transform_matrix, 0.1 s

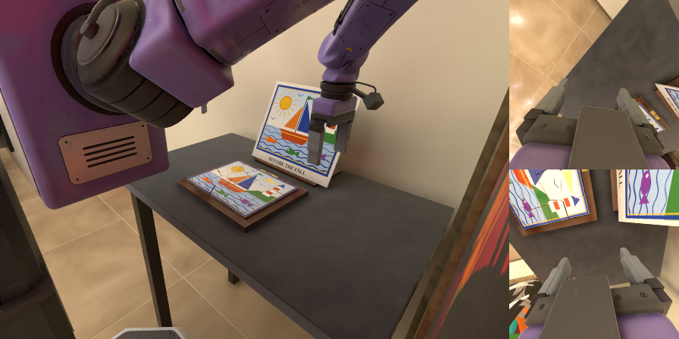R 459 -266 945, 0 1 -100, 100 -7 0, 94. L 460 260 950, 0 0 -100, 53 -85 0, 94. Base. Camera -75 -531 1179, 66 60 -44, 68 -73 2
right matrix: 0.069 0.998 0.004 0.459 0.998 -0.069 0.005 -0.266 0.005 0.004 -1.000 0.945; gripper: 0.094
left matrix: 0.851 0.525 0.000 0.460 0.525 -0.851 -0.003 0.260 -0.002 0.002 -1.000 0.950; gripper: 0.094
base: 0.000 0.000 0.000

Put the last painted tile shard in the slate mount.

right matrix: 0.070 0.998 0.001 0.460 0.998 -0.070 0.000 -0.272 0.000 0.001 -1.000 0.951
left matrix: 0.851 0.525 0.000 0.460 0.525 -0.851 -0.003 0.260 -0.001 0.002 -1.000 0.950
